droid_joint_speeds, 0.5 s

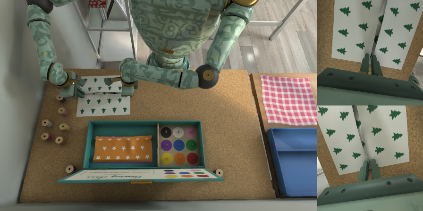R joints 74 67 -81 98 -116 87 -102, 457 -358 15, -5 19 -98, 96 26 0, 10. L joints 77 -7 -90 83 -144 92 -13, 403 -155 15, 6 -21 -98, -97 -25 0, 9. Torso joints 276. Base. Camera 757 62 842, -37 -5 -93, -21 98 3

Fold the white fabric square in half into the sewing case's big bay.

[0.00, 0.00, 0.00, 0.01, -0.01, -0.01, 0.02, 0.95, 0.00, 0.00, 0.01, 0.00, 0.00, 0.00, 0.01, 0.97, 0.000, 0.000, 0.000, 0.000]
